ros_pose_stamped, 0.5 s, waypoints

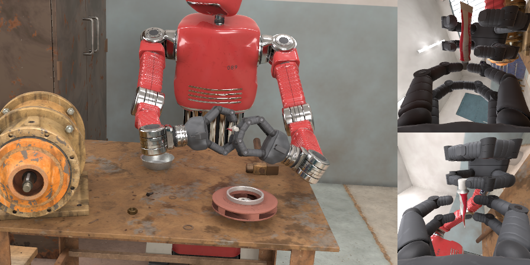R 690 62 186, -28 95 12, 21 18 -96, 33, tips 19 -25 131, 18 24 131, -18 25 131, -18 -24 131. L 757 59 203, 7 -90 43, 29 -39 -87, 5, tips 18 12 131, 18 -9 132, -18 -5 129, -18 5 129. Camera 2022 -14 561, -96 -2 -28, -4 100 5
right_pose: {position: {x: 0.6905, y: 0.0619, z: 0.1856}, orientation: {x: -0.642, y: -0.174, z: 0.012, w: 0.747}}
right_gripper: {position: 0.0334}
right_thumb: {thumb_x: 0.0186, thumb_y: -0.0249, thumb_z: 0.1308}
right_index: {index_x: 0.0184, index_y: 0.0245, index_z: 0.1310}
right_middle: {middle_x: -0.0184, middle_y: 0.0248, middle_z: 0.1308}
right_ring: {ring_x: -0.0184, ring_y: -0.0242, ring_z: 0.1309}
left_pose: {position: {x: 0.7571, y: 0.0589, z: 0.2033}, orientation: {x: 0.049, y: 0.532, z: -0.833, w: 0.145}}
left_gripper: {position: 0.0053}
left_thumb: {thumb_x: 0.0184, thumb_y: 0.0122, thumb_z: 0.1307}
left_index: {index_x: 0.0184, index_y: -0.0091, index_z: 0.1320}
left_middle: {middle_x: -0.0184, middle_y: -0.0049, middle_z: 0.1290}
left_ring: {ring_x: -0.0184, ring_y: 0.0050, ring_z: 0.1287}

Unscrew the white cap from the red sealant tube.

right_pose: {position: {x: 0.6905, y: 0.0578, z: 0.1866}, orientation: {x: -0.644, y: -0.184, z: 0.021, w: 0.742}}
right_gripper: {position: 0.0196}
right_thumb: {thumb_x: 0.0186, thumb_y: -0.0199, thumb_z: 0.1308}
right_index: {index_x: 0.0184, index_y: 0.0156, index_z: 0.1310}
right_middle: {middle_x: -0.0184, middle_y: 0.0165, middle_z: 0.1308}
right_ring: {ring_x: -0.0184, ring_y: -0.0159, ring_z: 0.1309}
left_pose: {position: {x: 0.7576, y: 0.0586, z: 0.2034}, orientation: {x: 0.049, y: 0.533, z: -0.832, w: 0.145}}
left_gripper: {position: 0.0000}
left_thumb: {thumb_x: 0.0184, thumb_y: -0.0060, thumb_z: 0.1178}
left_index: {index_x: 0.0184, index_y: 0.0198, index_z: 0.1052}
left_middle: {middle_x: -0.0184, middle_y: 0.0193, middle_z: 0.1095}
left_ring: {ring_x: -0.0184, ring_y: -0.0191, ring_z: 0.1094}
